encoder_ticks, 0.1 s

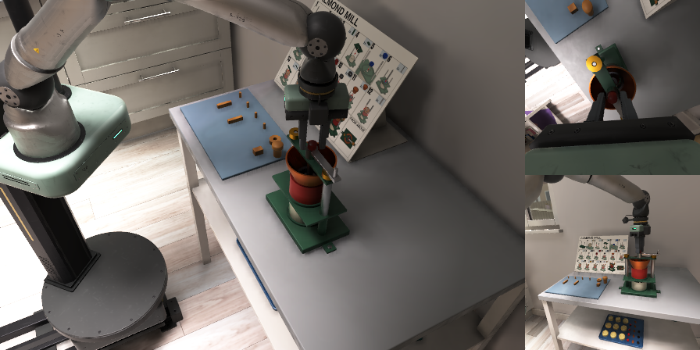R joints -6 41 0 67 0 72 73, 667 67 225, 0 1 -100, 92 39 0, 27. Torso joints 491. Camera 821 -591 806, -26 66 -71, 93 36 -1
1981,2512,2051,2815,2049,2864,2877,27,491

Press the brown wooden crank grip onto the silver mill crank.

1979,2504,2051,2809,2050,2878,2878,27,491
